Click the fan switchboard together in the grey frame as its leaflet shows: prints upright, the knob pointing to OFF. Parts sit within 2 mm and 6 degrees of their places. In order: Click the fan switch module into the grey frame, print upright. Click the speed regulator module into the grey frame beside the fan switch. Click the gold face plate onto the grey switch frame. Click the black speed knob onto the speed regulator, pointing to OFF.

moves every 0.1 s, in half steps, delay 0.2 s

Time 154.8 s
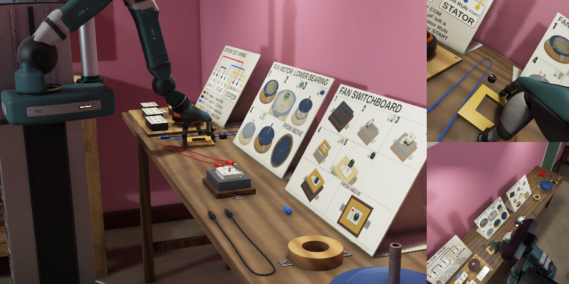C515 R487626738497598519599500514056t515499624i515597626m506543571e434492710

R494424498i501484502m500500497
R488406497
R486398498500498500500m500500497
R485400500
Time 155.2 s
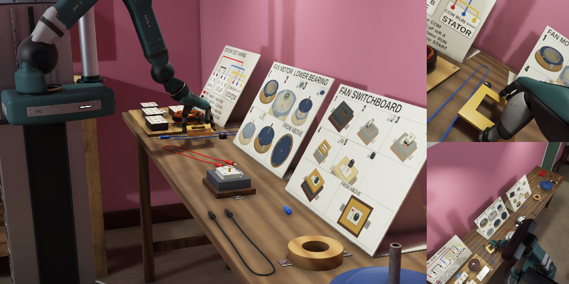C515 R486614738497598520599500514055t515500624i515597626m506543567e428484707

R485408500
R487422499499498502500i500485502m500501498
R489438500
R493464501
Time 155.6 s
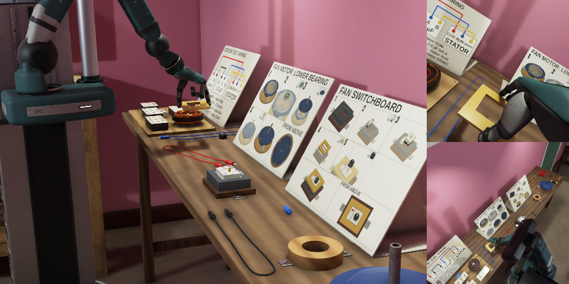C515 R483595738498598520599499515055t515500624i516597626m506543565e411472700

R497488501
hold
hold
hold
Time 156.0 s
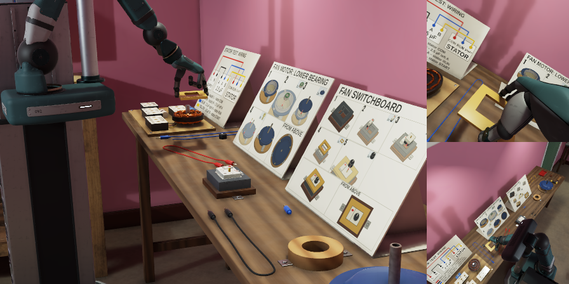C515 R482586738497598519599500516056t515500624i515597626m506544563e404468697

B505500498
B514500493
Rt502517500m500501500 B525500489
B535500484
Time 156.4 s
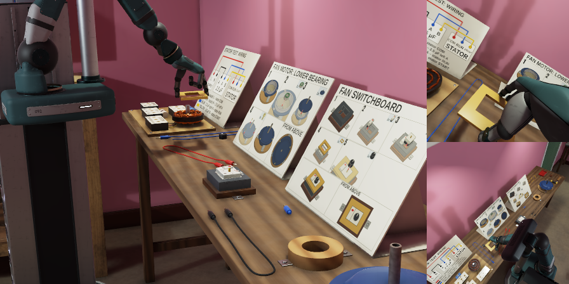C515 R482586737497598519599500515056t515500624i515597626m506544563e404468697

B543499480
B551499476
B557499475
B563498472
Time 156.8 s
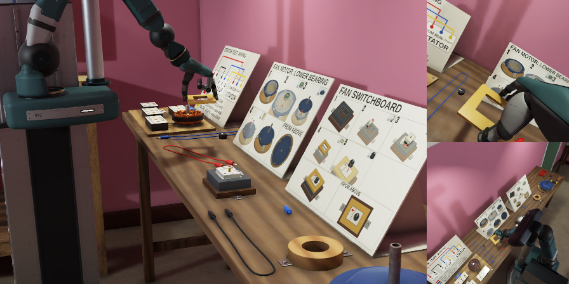C515 R489587719498598519599500511056t516500624i515597626m506545563e409468682

R501498498 B566498469
B568498470
B567498470
R498500500 B566498470
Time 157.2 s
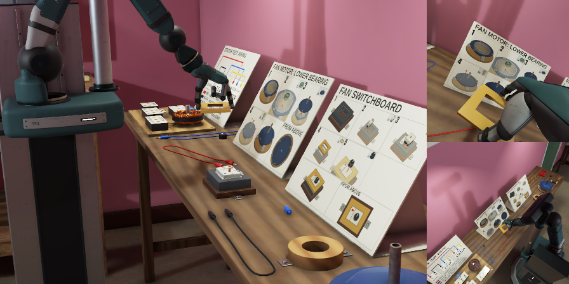C515 R502586678500598519600500501056t516500624i515597626m506545563e418468654

B564498471
B560498473
B553499476
B545499480
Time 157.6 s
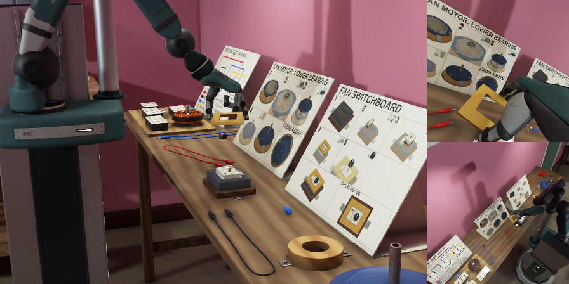C515 R509586644501598519600500493056t516500624i515597626m506545563e424468623

B537499483
R500500502t499517501 B528499487
B518500493
B508500498
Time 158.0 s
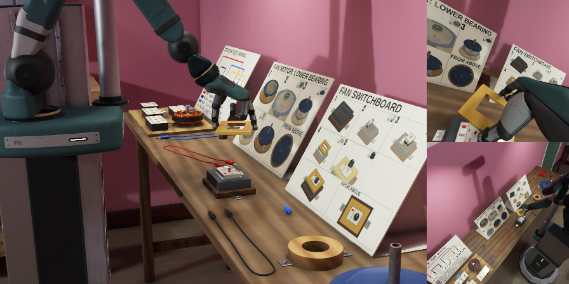C515 R513586614503598519599500486056t516500624i515597626m506545563e426468600

B506500506
B513500520
B524501536
R500500496 B533501551
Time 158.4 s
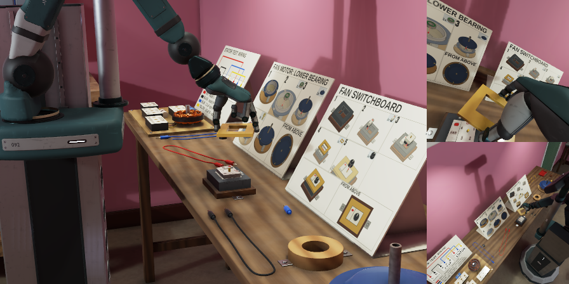C515 R514587611503598519599500486056t515500624i515597626m506545563e427468595

R500500502 B540502561
Rt502517500i500484502 B544503569
B546503571
B545503568
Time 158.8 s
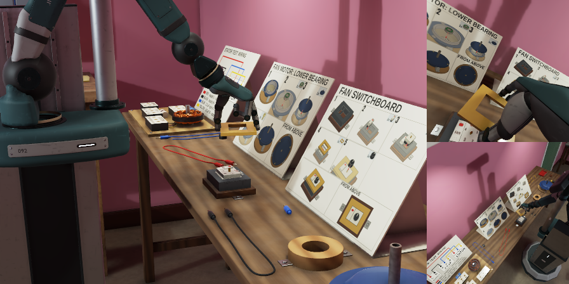C515 R514587615499598519600500502056t515500624i515597626m506545563e431468586

B541503563
B535502553
R499498502 B527501539
B517501525
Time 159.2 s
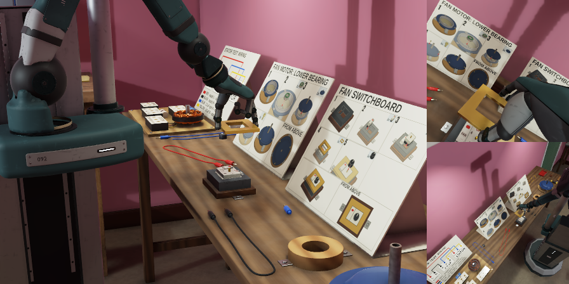C515 R514587621495598519597500522056t516500624i515597626m506545563e438468576

hold
R500500500
hold
hold
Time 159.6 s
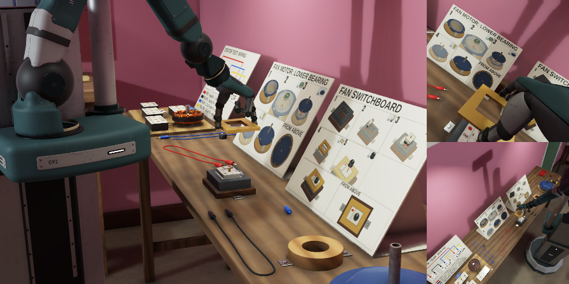C515 R514586622494598519596500528056t516500624i515597626m506545563e442468572

hold
Rt500517501
hold
hold
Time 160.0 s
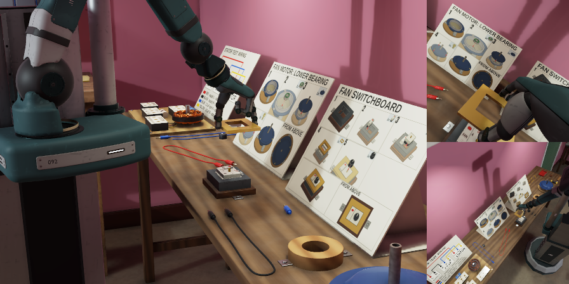C515 R514586622494598518596500528056t516500624i515597626m506545563e442468572

hold
R488530493
R476562486
R474576485
R478574490
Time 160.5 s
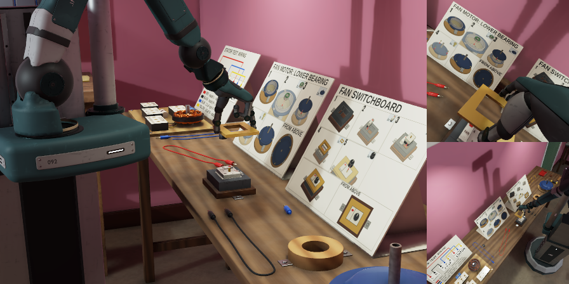C515 R513591621494598518596500528056t515500624i515597626m506545563e443469572

R483564493
R491552495
R498540496
R498528499
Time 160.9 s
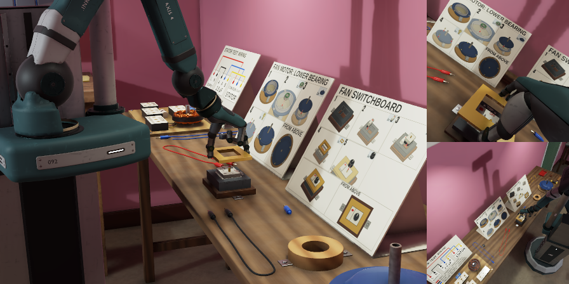C515 R508606619494598518596500528056t515500624i515597626m506545563e452474578

R500514500
hold
Rt499517500i501484502
hold
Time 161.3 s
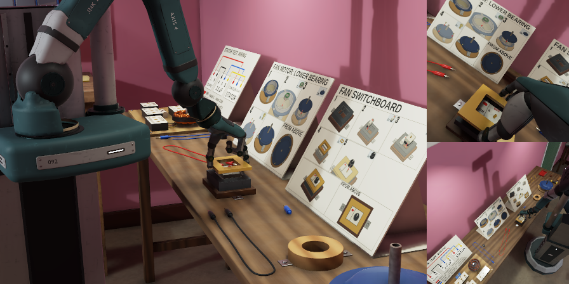C515 R508611619494598519596500528056t515500624i515597626m506545563e457478581

hold
R498504499
R497506501499500502500
R497508501
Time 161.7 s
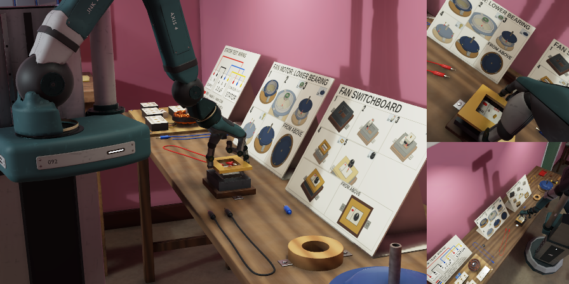C515 R508611619494598519596500528056t514500624i515596626m506545563e457478581

R498508499
R498506499
R500504500
R500504500t502517501
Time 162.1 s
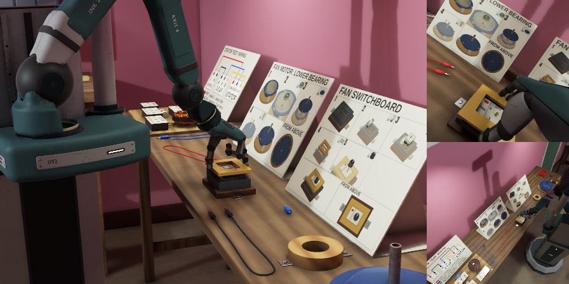C515 R508613619493598518596501528056t514500624i515596626m506545563e458479582

R500504500
R498504499
R498504499
R500504500
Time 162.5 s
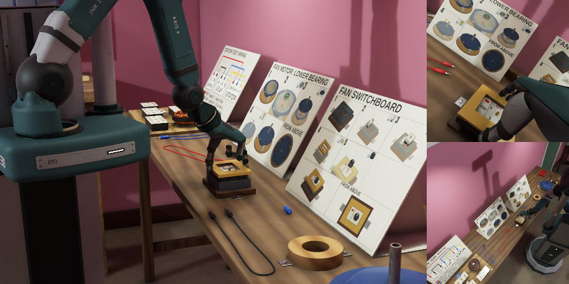C515 R508614619494598518596501528056t515500624i515596626m506545563e459480582

R500506500
hold
hold
hold
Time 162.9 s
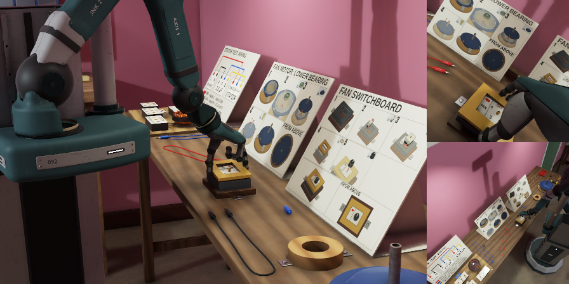C515 R508615619494598518596501528056t515500624i515597626m506545563e460480583

R500502500t501521500i501479502
R500504500t502536497i502464500m500499501
R500504500t503545494i503454497
R500504500t503545493i503453497
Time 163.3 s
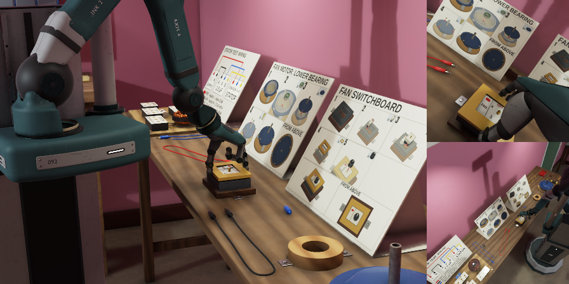C515 R508615619494598518596501528056t515500624i515597626m506545563e460481583

R500508500t503546493i502453496m500501499
R500512500
R499514502
R500518500
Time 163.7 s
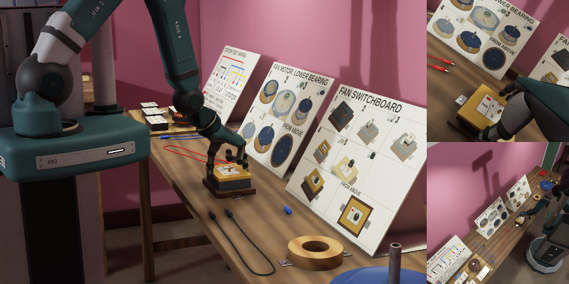C515 R508616619494598518596501528055t515501625i516596626m506545563e461482583

R498522499
R498526499t503548492i503456497
hold
hold
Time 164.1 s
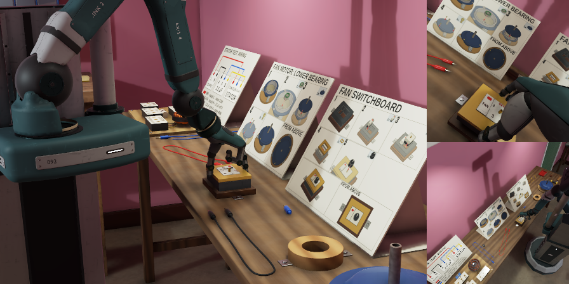C515 R508617619494598518596501528055t515500624i515595626m506545563e462482584

hold
R500510500
R498500499
R500496500
R500494500
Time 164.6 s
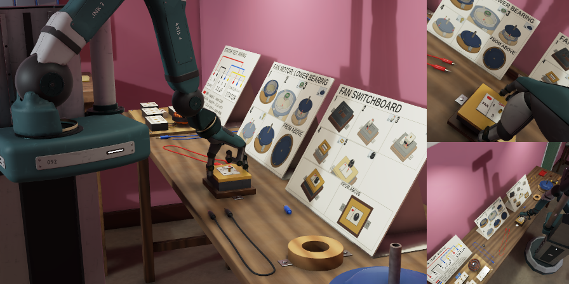C515 R508617619494598519596501528055t516500624i516595626m506545563e462482584

hold
R499494502
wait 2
Rt501525499i500477501
Rt500501500i500499500
Rt500498500i500502500
Rt500496500i500503500
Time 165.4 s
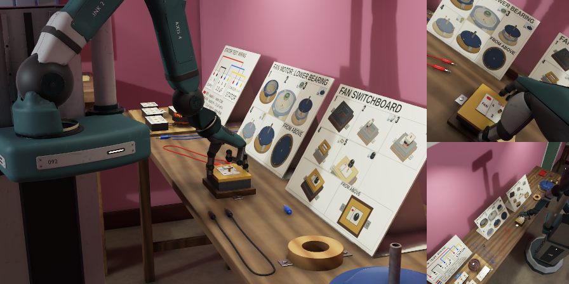C515 R508617619494598518596501528056t516500624i516596626m506545563e461482583

Rt500492500i500505499m500499503
Ri500505498m500499506
Rt499497500i499504499
Ri499500500m500500506
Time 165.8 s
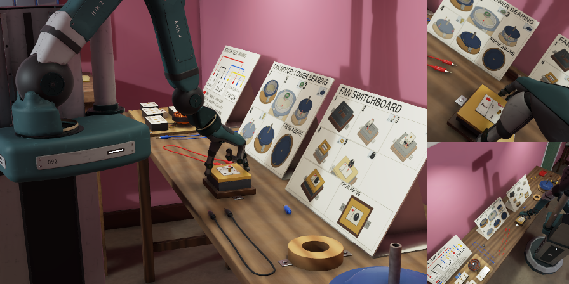C515 R508616619494598518596501528065t516492624i516600626m506545565e461481583

R498494499i499500500m500500505
R498482499t500501500m500499505
R508466502497496498500
R523450509493488496500
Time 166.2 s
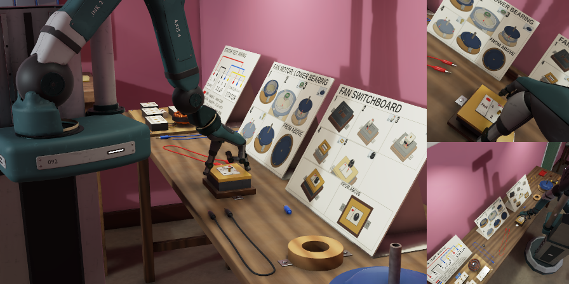C515 R508615619493598518596501528066t515491624i515601625m506544572e461481583

R546448517486480492500t500512500i500489500
R567458525479470488500t500513500
R579470527476464486500t500512500i500490499
R578476525476466486500t500511500i500490500
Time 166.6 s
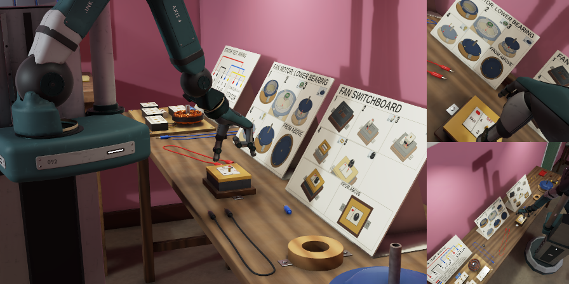C515 R515605621497599510592499539055t515499625i515594626m506543574e455477580

R568478519479470488500t500513500i500488500
R556480514483476490500t500505500i500495500
R540486512489482491500t501518498i501483498m500500498
R518494506t500502500i500496500m500501500
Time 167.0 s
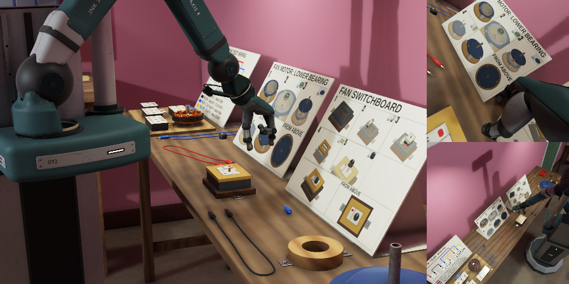C515 R531600625506600493580500560033t515514625i515580626m506543574e459479581

Rt500499500m500500501
R501498498500500500500t499495501m500500501
R500500500t500499500
Ri500501500
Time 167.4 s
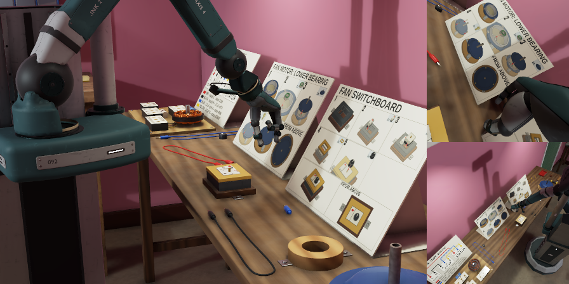C515 R535599626509599489576500565027t515518624i515575625m506544574e460480582

hold
B499500500
B491500502
B477500506
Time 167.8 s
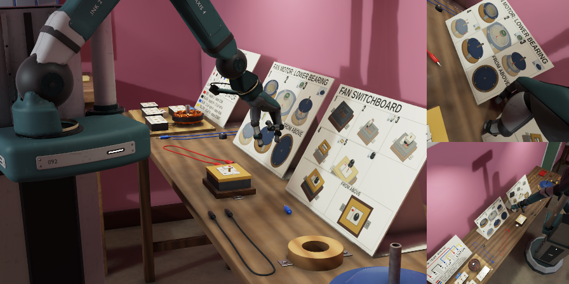C515 R535599626509599489576500565027t515518624i515576625m506544574e460480582

B463499515
B452498522
B446498522
B448498519
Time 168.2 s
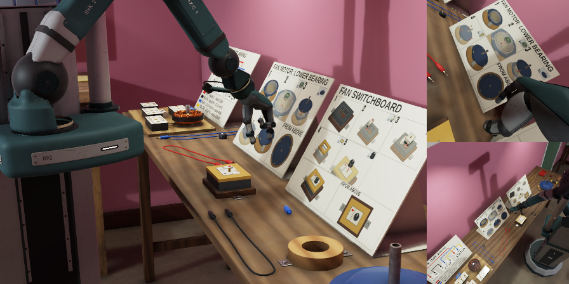C515 R529599637509599489576500565027t515518624i515576625m506544574e456480589

B455498517
B466498514
B481498509
B495498508
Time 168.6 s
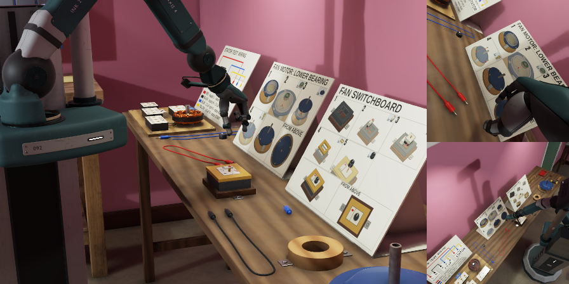C515 R516599658509599489573500568027t515518624i515576625m506544574e443480610

B501498514
B502498528
B502498544
R498500503 B503498557
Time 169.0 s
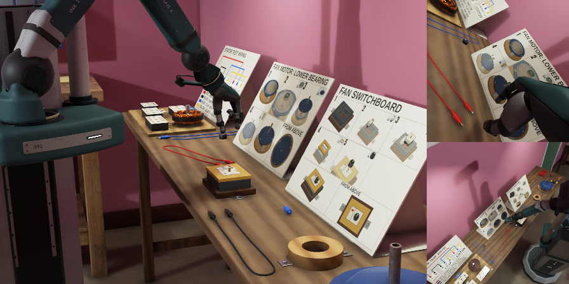C515 R511599666510599490571500571027t515518624i515576625m506544574e440480616

B503498565
B504498570
B503498571
B503498568
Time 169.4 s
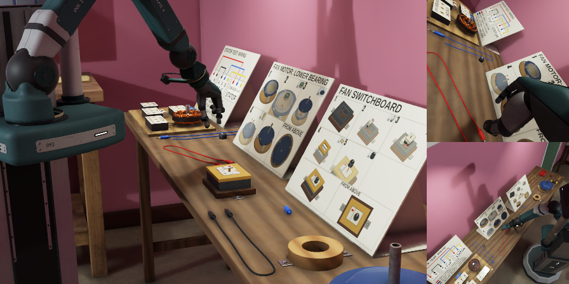C515 R497599688511599492556500583027t515518624i515576625m506544574e437480623

B503498560
B503498550
B502498538
B501498522
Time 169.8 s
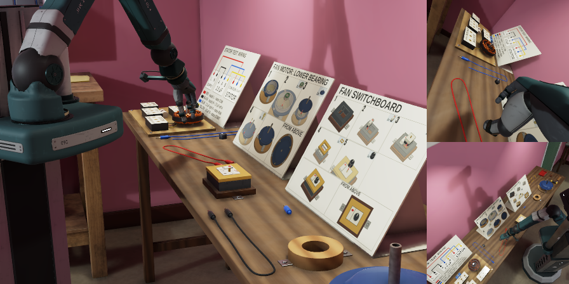C515 R478599706513599494539500592027t515518624i515576625m506544574e432480632

hold
R501498497
hold
R500500500
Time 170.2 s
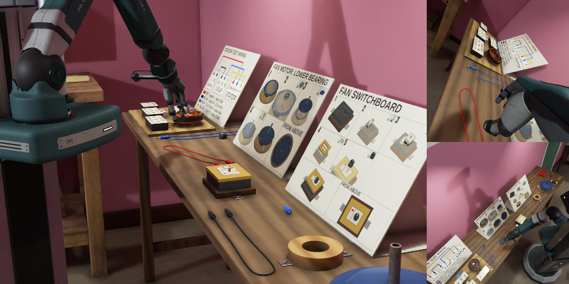C515 R472599711513599495534500594027t515518624i515576625m506544574e429480635

hold
hold
hold
R522502526 B500500500
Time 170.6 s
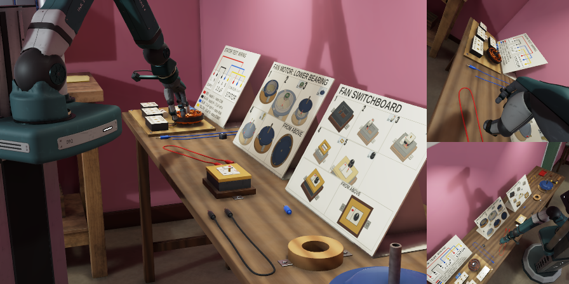C515 R473599711513599495534500594027t515518624i515576625m506544574e430480635

R547506556500502500500
R562512575
R568510581500504500500
R573508582
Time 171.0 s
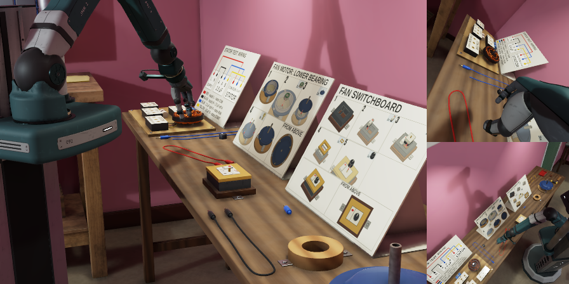C515 R479600719513599495535501594027t515518624i515576625m506544574e432484638

R575510581502504499500
R577512580
R576512579503502498500
R570518573503502498500
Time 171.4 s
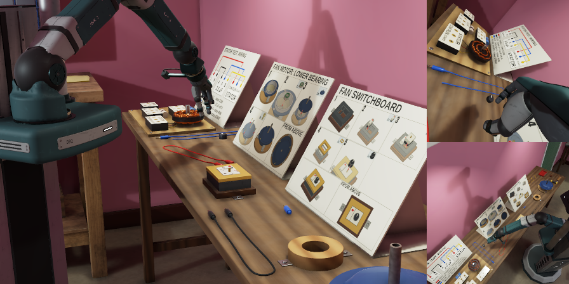C515 R493602734512599494537501593027t515518624i515576625m506544574e440498648

R561528562502502499500
R541542539502502499500
R519548517
R506532506
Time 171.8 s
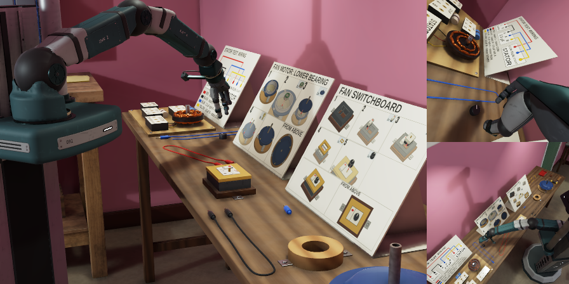C515 R507606750512599493539501592027t515518624i515576625m506544574e448521657

hold
hold
hold
hold
